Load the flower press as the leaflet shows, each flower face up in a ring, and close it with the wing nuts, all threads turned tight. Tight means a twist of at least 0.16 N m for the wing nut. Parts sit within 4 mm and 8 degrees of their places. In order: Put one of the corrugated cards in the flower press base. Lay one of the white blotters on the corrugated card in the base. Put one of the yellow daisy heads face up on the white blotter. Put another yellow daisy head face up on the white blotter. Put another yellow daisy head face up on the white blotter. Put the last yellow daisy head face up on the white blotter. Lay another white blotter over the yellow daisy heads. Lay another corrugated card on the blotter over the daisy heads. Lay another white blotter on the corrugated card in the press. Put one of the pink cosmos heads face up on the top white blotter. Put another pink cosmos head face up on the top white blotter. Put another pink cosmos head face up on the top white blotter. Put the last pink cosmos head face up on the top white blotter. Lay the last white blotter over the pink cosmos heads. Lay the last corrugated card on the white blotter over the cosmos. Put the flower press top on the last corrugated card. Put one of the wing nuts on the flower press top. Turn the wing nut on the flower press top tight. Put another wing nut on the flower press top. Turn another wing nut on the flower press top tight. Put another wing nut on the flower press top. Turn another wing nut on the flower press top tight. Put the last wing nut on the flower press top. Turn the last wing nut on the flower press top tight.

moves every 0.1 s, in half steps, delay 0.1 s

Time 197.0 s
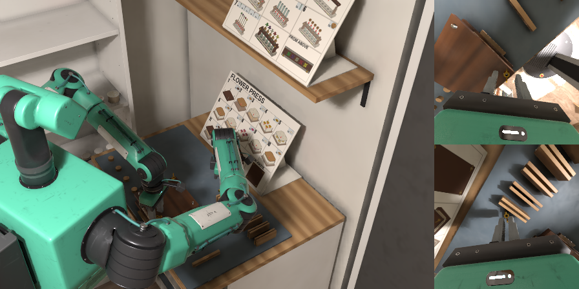C540 R505836587500600500484500401009e511769494 L451830545500600500472500404039e382735592

L499498497500380500500e487528499
L499498497500380500500
L501498498500382500500e488530498
L499500497500382500500
L499498497500382500500e486532497
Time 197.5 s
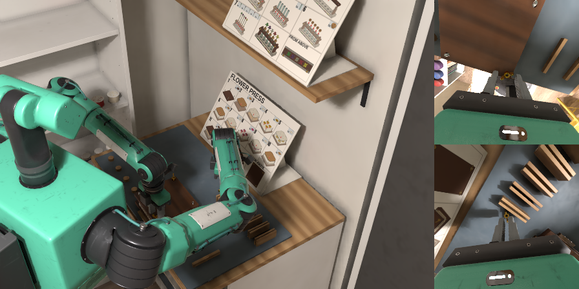C540 R505836587500600500484500401009e511769494 L451830545500600500574500433039e378743592

L499498497500380500500
L501498498501380498500e489528496
L499500497501382498500
L499498497500412500500
L499498497500460500500
